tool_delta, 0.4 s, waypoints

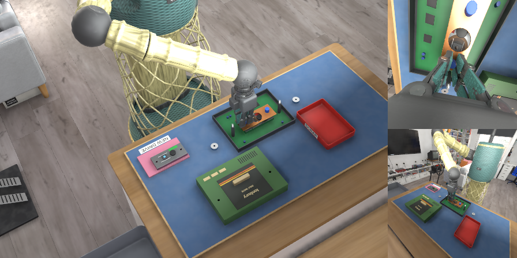R 51 1358 1086, -1 100 0, 48 1 -88, 11. Camera 1429, -7 79 61, 100 9 0

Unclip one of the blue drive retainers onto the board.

R502505469500500500496
